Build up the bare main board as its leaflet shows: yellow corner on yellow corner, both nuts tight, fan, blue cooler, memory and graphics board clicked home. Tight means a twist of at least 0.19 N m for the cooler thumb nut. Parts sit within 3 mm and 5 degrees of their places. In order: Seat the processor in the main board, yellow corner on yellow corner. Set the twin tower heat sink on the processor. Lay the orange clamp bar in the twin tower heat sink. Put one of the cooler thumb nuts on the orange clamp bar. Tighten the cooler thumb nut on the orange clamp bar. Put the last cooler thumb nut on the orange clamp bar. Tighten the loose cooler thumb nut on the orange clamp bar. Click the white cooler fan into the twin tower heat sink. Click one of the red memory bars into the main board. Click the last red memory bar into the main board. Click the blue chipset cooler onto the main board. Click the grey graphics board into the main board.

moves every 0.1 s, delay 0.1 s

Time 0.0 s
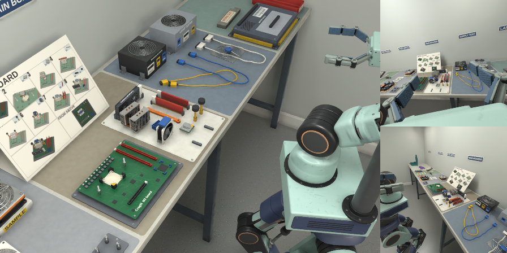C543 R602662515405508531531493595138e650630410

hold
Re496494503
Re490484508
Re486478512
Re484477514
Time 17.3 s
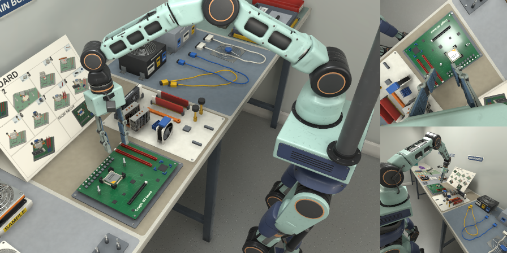C543 R445720472511598483418499442047e518619492

R508502538487527494500e510502543
R507504538487527495500
R506504538487527497500
R507505537487526499500
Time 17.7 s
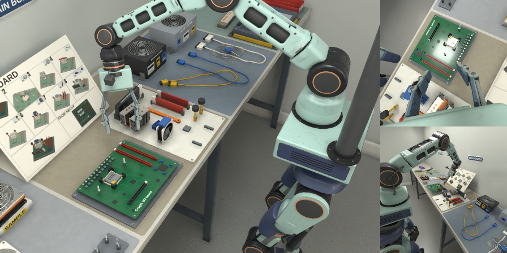C543 R449720489508591459402500481078e523619511

R507505538487526500500
R506505538487527502500
R505506538487527503500
R506506538488527504500
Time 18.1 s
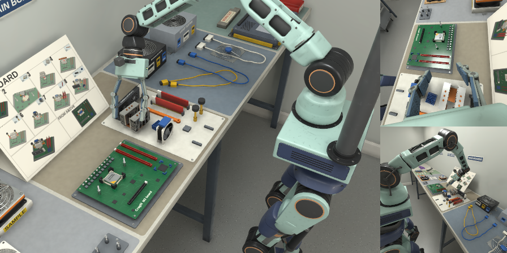C543 R451722506488581443402500521078e532618527

R505507536489525505500
R505507528491519505500
R503506519494513504500
R501504509497507502500
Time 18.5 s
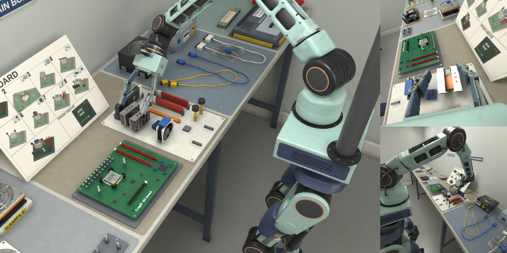C543 R454725521461569439416500554078e544619541

hold
hold
R500500500
R500501500
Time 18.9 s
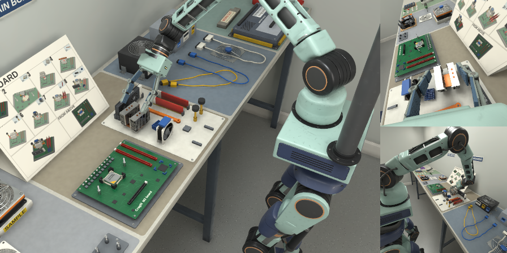C543 R454726523456567440420500560078e546620544

R500508500
R500515500501500500500
R500518500
R500517500
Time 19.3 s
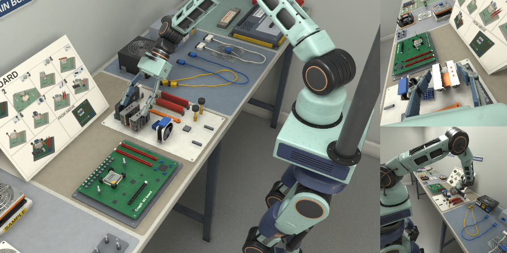C543 R454731523456567441420500559078e546622545

R500512500
R500506501
R500502501
hold
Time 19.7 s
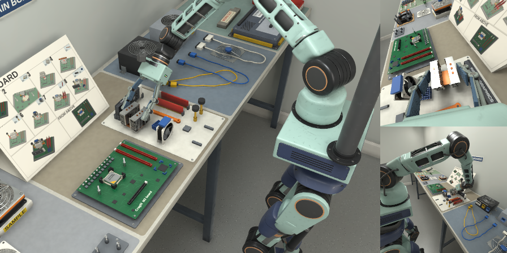C543 R454735523456567441420500559078e544625546

R500500500500500500478
hold
hold
R500500500
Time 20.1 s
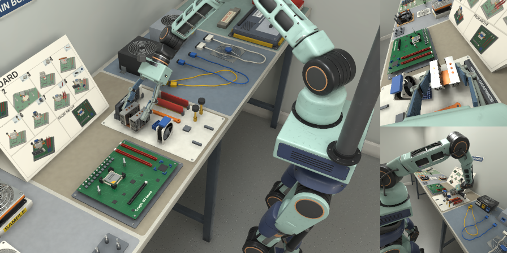C543 R455735523456567441420500559070e544625546

hold
hold
hold
hold
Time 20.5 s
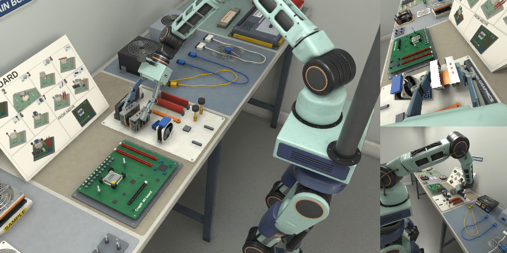C543 R455735523456567441420500559069e544625546

R499491493
R497481484
R495475469500498500500
R494476459500497500500
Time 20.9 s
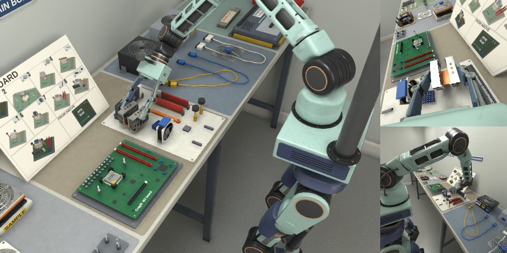C543 R454730519456568441420500559069e545622544

R492478452500497500500
R492480452500497500500e495486482
R492483450499497500500e494489483
R492484450499497500500e492489481
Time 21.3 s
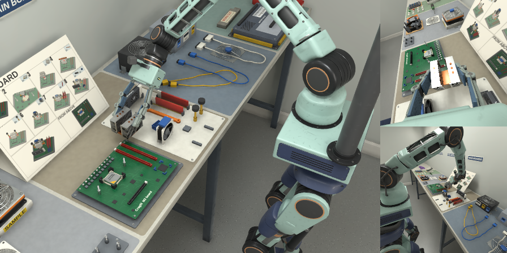C543 R450721498459568439417500556069e543614536

R492485450499497500500e491490480
R492488451500497500500e490492479
R491491449500497500500e488496480
R491496450500498500500
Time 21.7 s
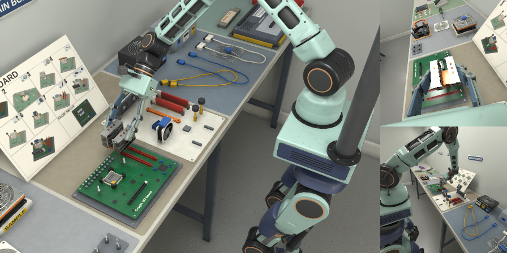C543 R446716476462568437415500552069e539610527

R493508455500498500500
R494518460499498500500
R496522475
R498520490500499501500
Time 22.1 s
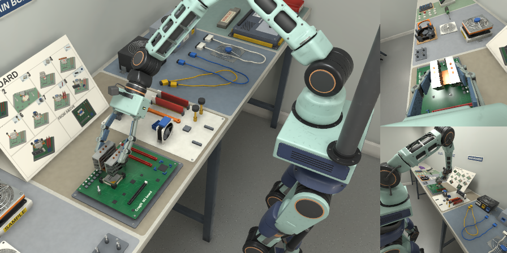C543 R443721457464568436413501549069e531613520

R500511500
R501504501
hold
hold
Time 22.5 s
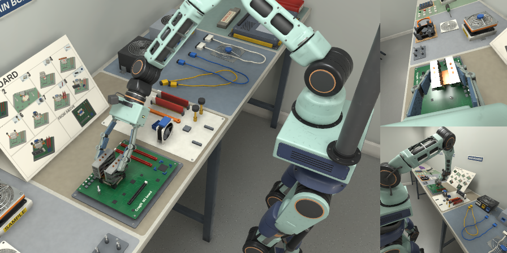C543 R443725456464568436413500549069e529617521

R500501501
R500504501
R500505501
R500505500
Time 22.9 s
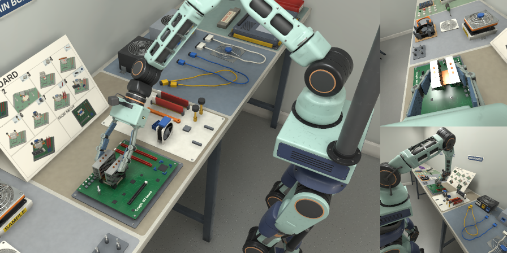C543 R443727456464568436413500549069e528618521

R500504500
R501503500
R501502500
hold
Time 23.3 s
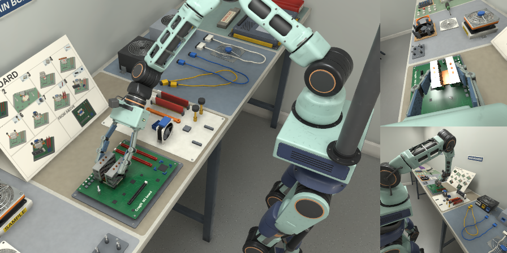C543 R443729456464568436413499549069e527620522

hold
R500499500500500500500
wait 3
R500500500500500500510
R500500500500500500507
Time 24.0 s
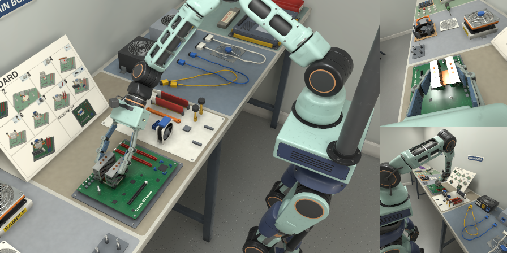C543 R443729456464567436413499549069e528620522

hold
hold
R500495500
R500483500
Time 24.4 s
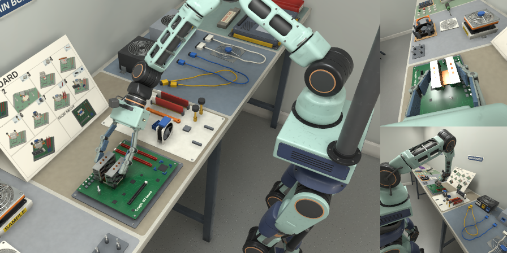C543 R443729456464567436413499549076e527620522

R501469500500501499500
R502456502
R504447505501503499500
R507447510502507499500
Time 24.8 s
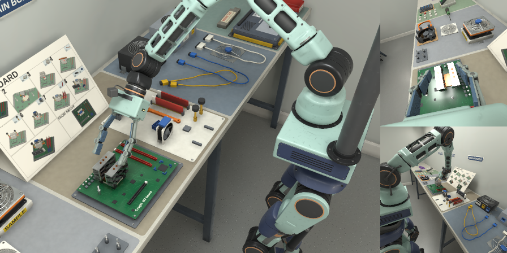C543 R443716457463568436413500550076e532610518

R513453517503511498460
R520468529505518496460
R525484538506525495460
R529502542506528494460
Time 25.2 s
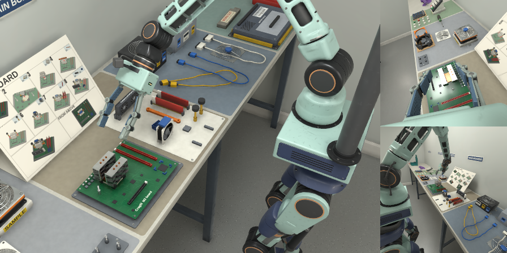C543 R448697465455572447424500564069e548592509

R530515544505528493469
R530519546504529492500
R531518545504529491500
R532519544503529490500
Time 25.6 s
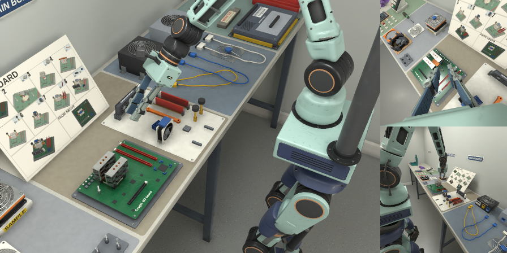C543 R461700484445579474457500590025e562582502

R531519544502528490500
R531520546502529490500
R532520545501529490500
R532522543500529491500
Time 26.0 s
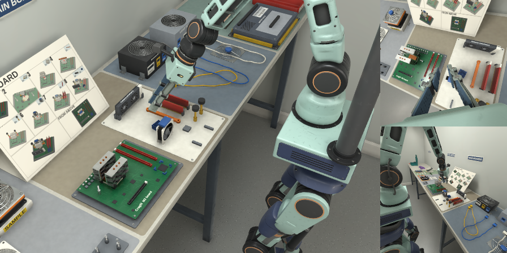C543 R475707503451587499499501600025e565579491

R530527542499527491500
R525536537499523492500
R519544528499518494500
R514550519500512495500
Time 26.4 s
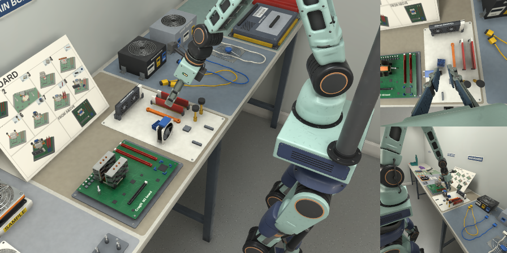C543 R488718520464592514537501593025e558582486

R509548512500507497500
R504538505500503499500
R501524502500501500500
R500510500
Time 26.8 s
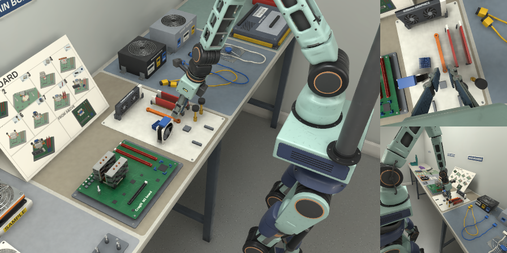C543 R492738526470594517549499587025e545591500

hold
hold
R500506500
R499511500
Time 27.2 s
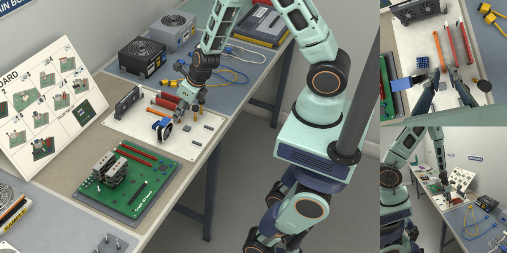C543 R492740526470594518549499587025e544593504

R499510500
R499505500
hold
R500501500
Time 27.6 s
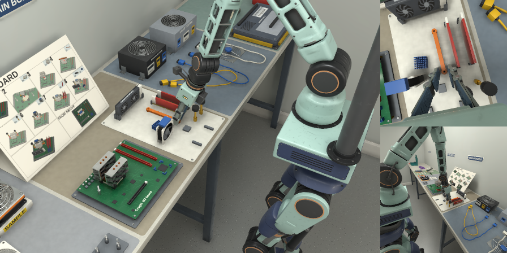C543 R492744526470594517549499587025e542596507

hold
R501500500500501500481
hold
hold
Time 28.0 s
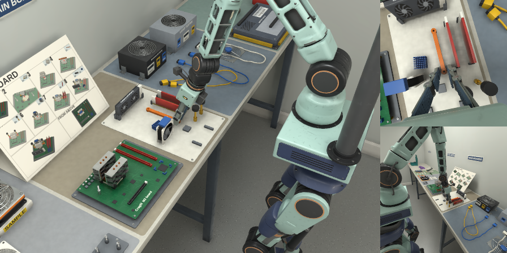C543 R492744526470594518549499587019e542596508

hold
hold
hold
hold
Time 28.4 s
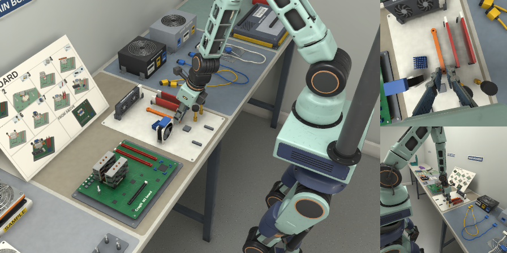C543 R492744526470594518549499587016e542596507

hold
R499487499500499500500
R498473498500498500500
R497460494500496500500
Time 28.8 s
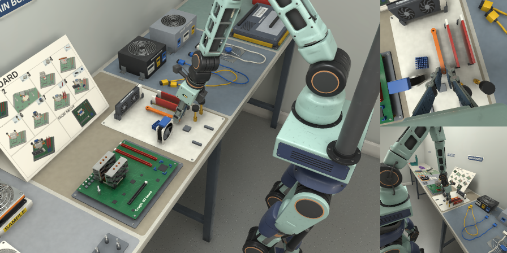C543 R491740526470594517549500587016e543594506

R492454489500492500500
R485455480500485500500e523481459
R479462471500478500500
R474475465501472500500
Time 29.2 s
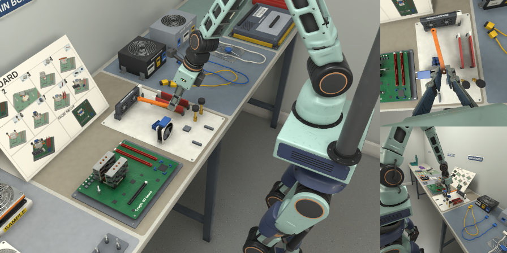C543 R487722519467594512533500594016e552585487

R469484460500467500500
R468490458500465500500
R468492458500466500500
R468492457499466501500
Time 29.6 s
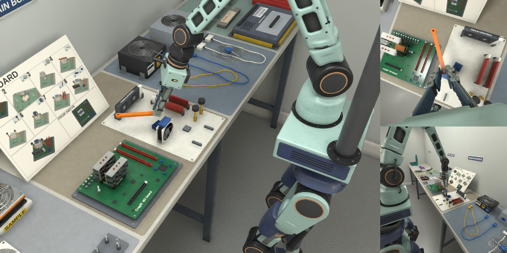C543 R474715502467594496485499599016e553584485

R468492457499466501500
R468492457499465501500
R469495457499466501500
R470503459499468501500
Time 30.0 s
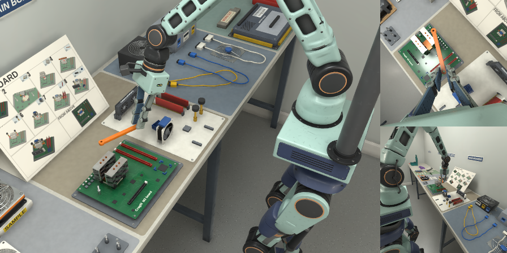C543 R460712483474594479437499578016e546588486

R473511464500471501500
R482517476500481501500
R492519488499491500500
R498512497499497501500
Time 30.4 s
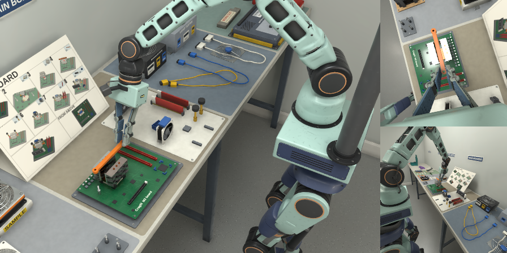C543 R450717470483594472414500551016e534598486

R499504500
R501500500
hold
R500501501
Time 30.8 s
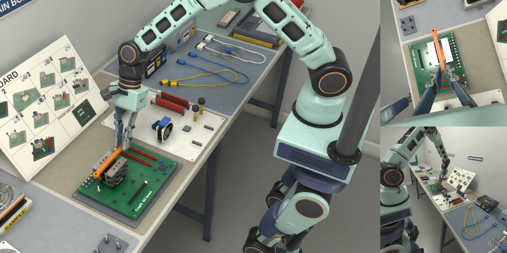C543 R450720469483594471413499549016e532600487

R500507501
R500515500
R500519500
R499519500
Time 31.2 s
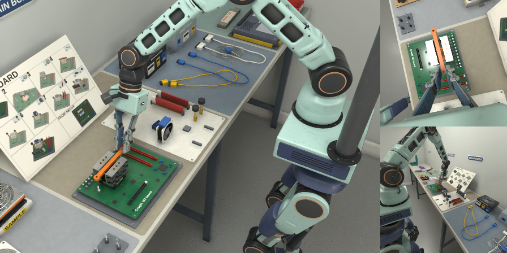C543 R450724469483594471413499550016e530602487

R500515500
R500511500
R500508500
R500508500
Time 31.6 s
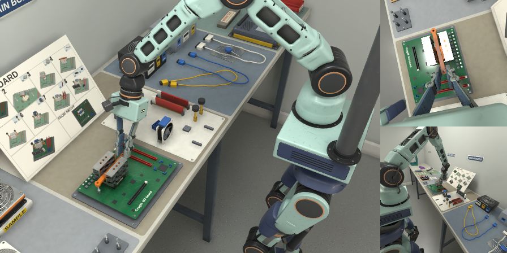C543 R450730470483594471413499550016e527605488

R500508500
R500507500
R500507500
R500507500
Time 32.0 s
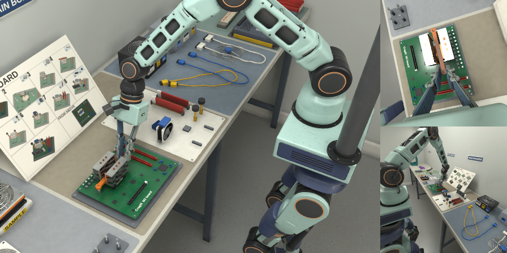C543 R450733470483594471413499550016e526607489

R500506500
R500504500
R500502500
hold
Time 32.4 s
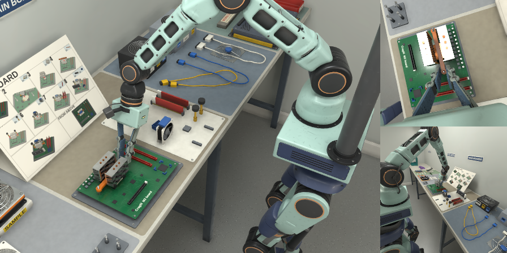C543 R450736469483594471413499550016e525608489

hold
R500500500500500500510
R500500500500500500508
hold
hold
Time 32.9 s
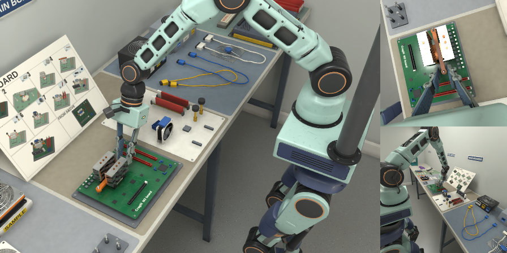C543 R450736470482594471413499550024e525608489

R501493501500499500500
R503480503501496499500
R510471511502487499500
R521469520503474499500
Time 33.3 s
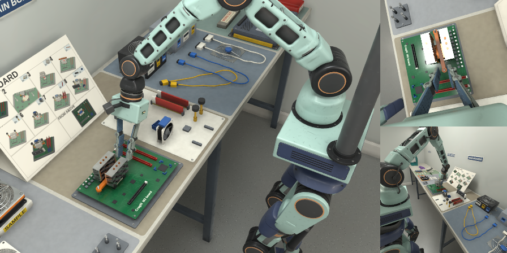C543 R451730471485594471411499545024e526606489

R528475529504464499500
R531483532505460499500
R532490532506458499500
R532495532506458500500
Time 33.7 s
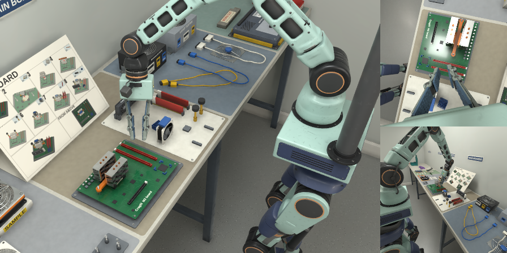C543 R463720483500597474400499494024e532601494

R532498533506458501500e510494514
R531500532505458502500e513492513
R531501532504459503510
R531501532504459503500
